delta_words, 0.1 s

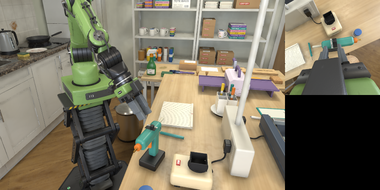R 2 377 634, 52 81 -29, -48 -1 -88, 32. Camera 1449, 0 43 90, 100 1 0

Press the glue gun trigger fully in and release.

R left 18 down 21 away 18 tipnear 3 tipright 6 open 33
